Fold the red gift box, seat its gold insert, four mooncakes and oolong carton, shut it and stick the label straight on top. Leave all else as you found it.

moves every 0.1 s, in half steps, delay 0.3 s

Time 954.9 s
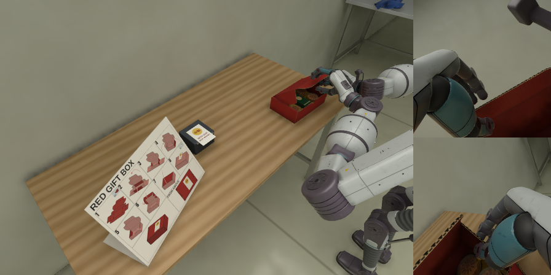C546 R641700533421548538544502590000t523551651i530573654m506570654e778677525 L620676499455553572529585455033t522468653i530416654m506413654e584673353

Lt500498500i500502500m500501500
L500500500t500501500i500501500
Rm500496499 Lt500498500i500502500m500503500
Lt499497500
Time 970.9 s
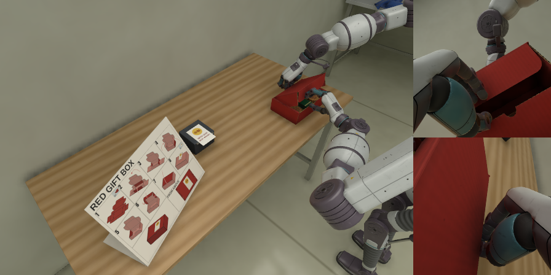C546 R601712542501595531408513463000t519554652i530563654m506563653e731623553 L620703498455552572528585456026t522459651i530415655m507411654e591680349

R502466494501500498500 Lt499522503
R502428492500502500500e507458510 Lt499523503
R506404487e515446513 Lt499525503
R513410483498504501500e521454512 Lt498526503
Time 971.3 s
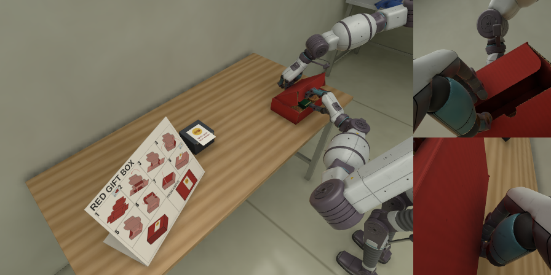C546 R601712542502595530408514463000t519554652i530563654m506563653e731623553 L620703498455552572528585456027t522460652i530415655m506411654e591680349

R520430474493508502500e528470510 Lt498527502m500498501
R524446467489514503500e535482510 Lt498528502
R527462458486518506500e542496508 Lt498529502
R532478453483522510500e546508505 Lt498529502
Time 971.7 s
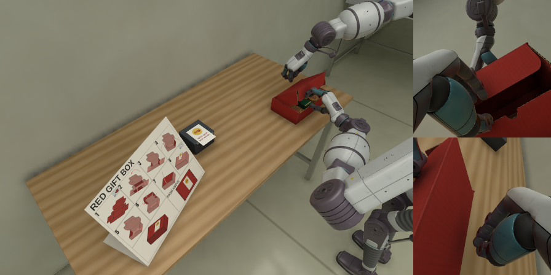C546 R603694539501595530407512465000t519554652i530563654m506563653e734614555 L620703498455552572528585456029t522463652i530415655m506411654e591680349

R531488455483520510500 Lt497530502m500499501
R528494460486516506500t504513495i500491496m500497498 Lt497531502
R524502467489510503500t503505498i500496499m500499500 Lt498521502m500501501
R518504472493506502500t502498500i500501500m499501501 Lt499509502m500501500
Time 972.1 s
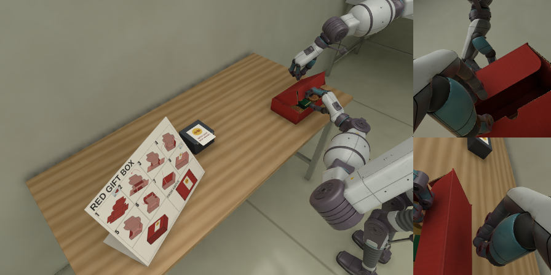C546 R609686529499598520403504477000t519554652i530563654m506563653e742613556 L620702498455552573528585456031t522464652i530415655m506410655e591680349

R517508478 L498518501t500502500i500503499m500502499
R517512478i501500500 Lt500499500i500505499m500502499
R513508485t501500500i501499500 Lt500503501i500503499
Rt501501500 Lt499506502m500498501
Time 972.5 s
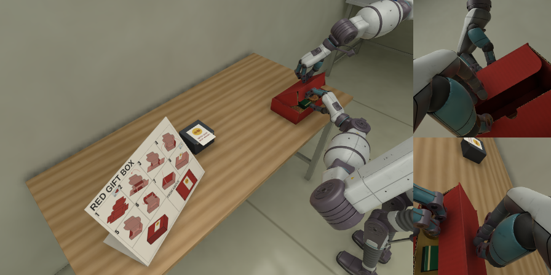C546 R614686522497599514401499483000t519552652i530565655m505564654e748616556 L620703498455552572528585456027t522461652i530415655m506413654e591680349

Rt501509497i499492497m501497499 Lt499508502i500498500
Rt502517493i499487494m501495497 Lt499509502
R501508498t503517493i499486494m501494497 L498506501t499510502i500498501
R503512497t502508497i499492497m500497499 L499510496
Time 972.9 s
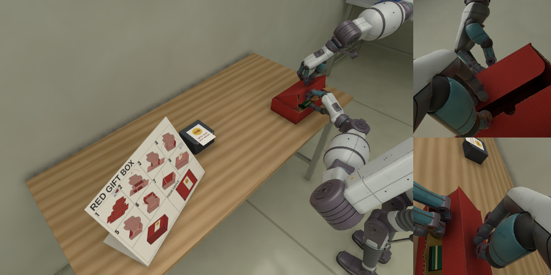C546 R616687520497599514401499483000t520552652i531566655m505564654e750617556 L620704498455553572528585455019t522457651i530419654m506418653e591680349

R507516491t501500500i499498499m501500500 L500516492
R507518491t500497500i499500500m500501500e500502500 L503518490496502499500t499511503i500499500
R507516491t500498500m500501500 L500514494497502497500t500506501i500499500m500498502
R506516493 L500510494495500496500m500497502
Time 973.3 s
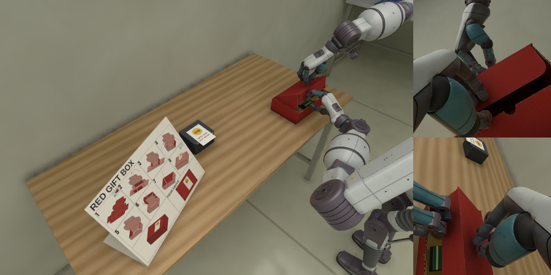C546 R616687520497599514401499483000t520554651i531565654m505563654e750617556 L620705497455553572528585455022t522459651i530416655m506417653e592680349

R507518491 L502512494495500496500t500502500i500499500
R506518493 L501508496495500496500m499496501
R506518493m500499500 L501508498495500496500m499495502
Lm499494502
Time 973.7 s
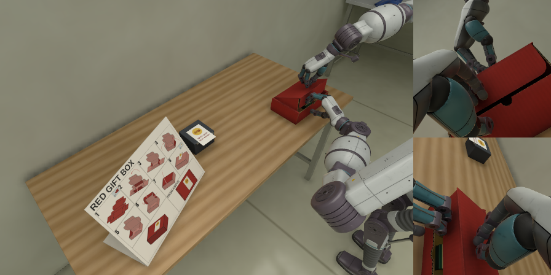C546 R618690518497599514401499483000t520551651i531566655m506564654e751618556 L621708495457556570530583452032t521469653i530415655m506417654e592680347

Ri500498500 L498502501
R501508496 Lm499493501
Rt501501501
Lm499492502
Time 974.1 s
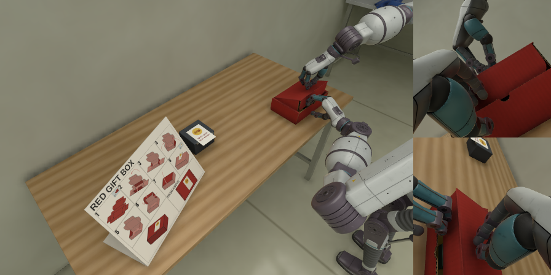C546 R618692517497599514401499483000t520551651i531566655m506563654e751619556 L621709494457558569531581450033t521469653i530415655m506417654e592680347

R504514495 L498498501
R507522491i500498499 L501498498m500492502
R509526490 L504498495m500492502
R507526490 L506498493
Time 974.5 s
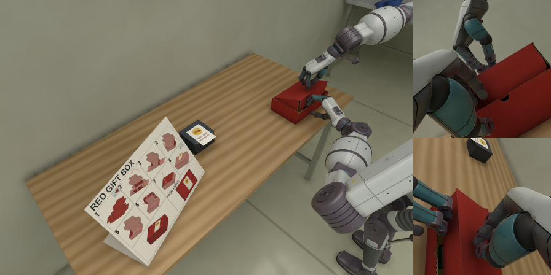C546 R618692517497599514401499483000t520551652i531565655m506563654e751619556 L621709494457558569531581450033t521469653i530415655m505416654e592680347

R507524491 L509496490m500491502e495496496
R506524493 L513494483
R505524495 L519490478
R505522495 L522488473m500503499
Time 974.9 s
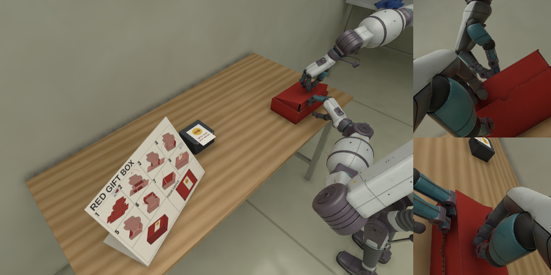C546 R620696516497599514401499483000t520552652i531565655m506564654e752622556 L623709492457558569531581450036t521469653i530415655m506412655e592680345

R506524493 L525484470m500506498
R508530494e499508498 L525482470m500506498
R508536494 L527482470
R508544494 L525482472
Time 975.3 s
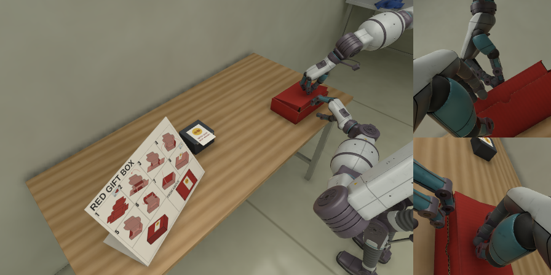C546 R620698515496599514401499483000t520551652i530565655m506564654e752624555 L627706487457559569531581450036t521470653i530415655m506411655e593679342

R510550493 L516490482e498498491
R512554493t501502499 L504496495
R512560493i501501501
R512566493t501502499
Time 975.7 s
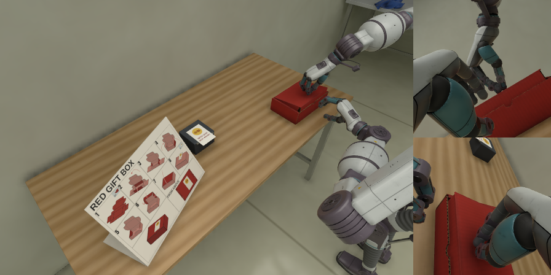C546 R619698515495599514401497483000t520550653i530563654m506563654e752624555 L632703481458559569531581450035t521470653i530415655m506414654e594679338

R507560496t502510497i500495498m501498499
R504528501t503519493i500491495m501495497 L498494501500500500500
R506534502t504523491i499488494m501494496 L500500500
R506538502m500494497
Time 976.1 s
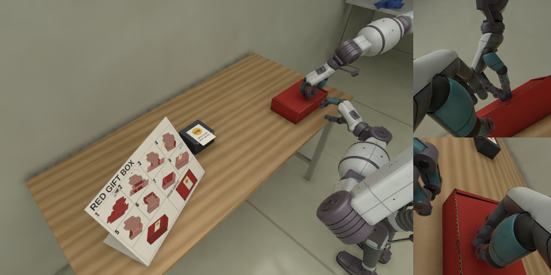C546 R620705514496599513401498483000t519550652i530562654m506563654e752627554 L632703481457559569531581450035t521470653i530415655m506414654e593679339

R508538500t504520492i498488495
hold
Rt504517494i499491497m500496498
Rt503510496i499496498m500498499
Rt502503499i500501500m500501500
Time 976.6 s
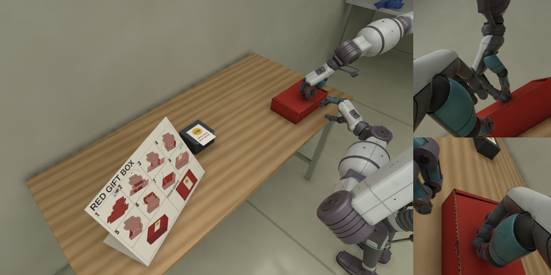C546 R620705514495599513401498483000t519553652i531561653m506562653e752628554 L632703481458559569531581450035t521470653i530415655m506414654e593678339

Rt501499500i500503501m500502501
Ri501503502 L497500503
R508538502t503509497i500498499m500498499
Rt504518493i500492497m501495497
Rt505522492i499489496m501494497
Rm501494497
L499500504
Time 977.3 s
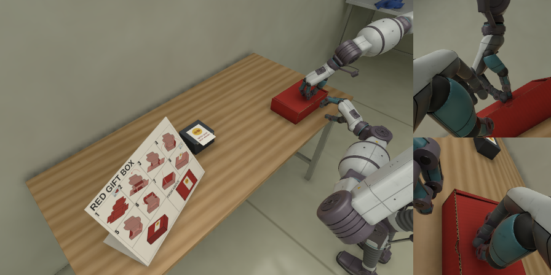C546 R620705514495599513401498483000t518550652i531561653m505564654e752628554 L632703481458559569531581450035t521470653i530415655m506414654e593678339

R510534501t505520492i498490495 L479496494
R510524501 L441486473500498500500
R508514502t505517494i499491496m500495498 L412478457500496500500t500501500i500499500e458428442
R506504502t504510497i500495498m500498499 L404476450498496499500e457414438
